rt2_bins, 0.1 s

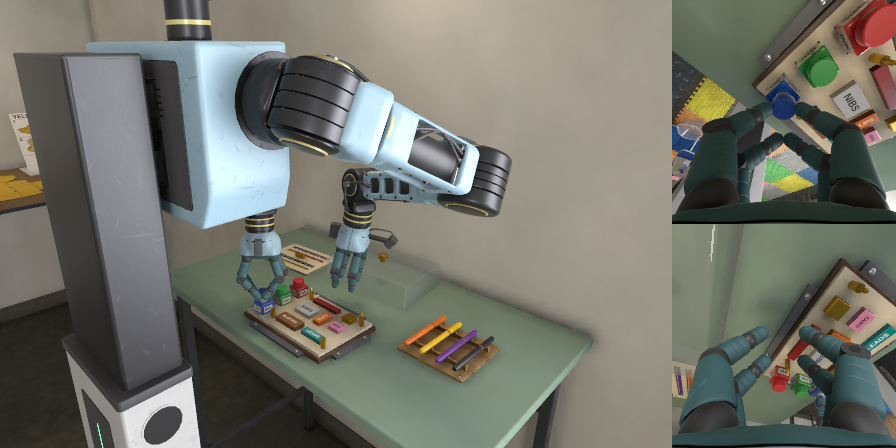R 370 -6 77, -7 14 -99, -87 -49 0, 30, tips 19 -23 131, 19 23 131, -19 23 131, -19 -23 131. L 212 88 70, -10 -11 -99, 73 -69 0, 20, tips 19 18 131, 19 -19 131, -19 -8 127, -19 7 127. Base. Camera -318 -652 557, 67 66 -35, 70 -71 0

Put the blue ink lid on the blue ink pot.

0 128 128 128 128 128 128 186 128 128 128 128 128 128 128 128 128 128 128 128 128 128 127 128 128 128 242 128 128 128 128 128 128 128 128 128 128 128 128 128 128 128
